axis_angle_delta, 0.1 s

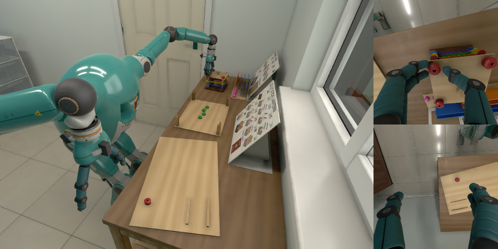R 365 -471 251, 0 0 -100, 0 100 0, 126, tips 0 -75 146, 12 74 147, -12 74 147. L 383 713 124, 1 0 -100, 25 97 0, 27, tips 0 23 145, 12 -22 146, -12 -22 146. Base. Camera 667 -733 666, -24 78 -57, 95 31 3

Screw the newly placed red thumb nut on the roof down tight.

right position: 0.0 0.0 0.0
left position: -0.1 -0.1 0.0; rotation: -0.02 -0.01 1.00 27.5; gripper: 2.8; thumb: 0.0 0.0 0.0; index: 0.0 0.0 0.0; middle: 0.0 0.0 0.0
base: 0.0 0.0 0.0
